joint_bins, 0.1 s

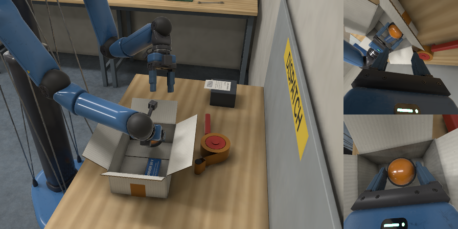R joints -4 31 56 40 -102 73, 554 -40 81, -28 61 -74, 91 41 0, 78. L joints -5 10 116 29 -100 -9, 531 70 215, 33 -51 -79, 49 81 -32, 62. Torso joints 773. Base. Camera 1090 -761 837, -43 68 -59, 85 53 0

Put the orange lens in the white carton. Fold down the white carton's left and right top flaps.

128 130 117 127 134 122 203 133 123 131 127 127 96 169 128 128 128 128
